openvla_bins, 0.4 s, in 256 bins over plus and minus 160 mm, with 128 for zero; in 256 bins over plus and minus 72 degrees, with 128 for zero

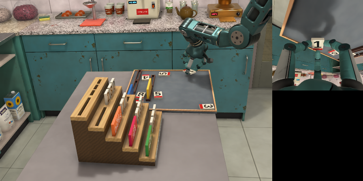R 262 -108 1463, -14 69 71, -99 -6 -14, 35, tips 0 -28 152, 24 14 152, -19 11 151. Base. Camera 644, -6 -89 -46

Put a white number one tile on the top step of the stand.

195 112 149 135 181 156 34 128 128 128 128 128 128 128 128 128 128 128 128
